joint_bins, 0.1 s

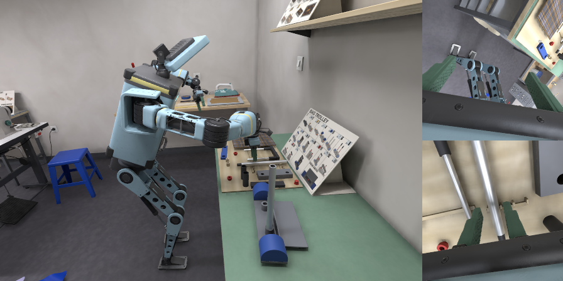R joints 105 33 -91 91 77 -81 -120, 551 -162 847, 8 0 -100, -1 -100 0, 33. L joints 70 122 -70 117 -37 58 -4, 276 481 958, 20 -55 -81, 29 -76 58, 110. Torso joints 419. Base. Camera 333 -1171 1403, 0 91 -40, 100 -3 -7

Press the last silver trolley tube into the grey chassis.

126 127 128 125 127 130 127 77 128 128 128 128 128 128 128 255 128 128 128 128
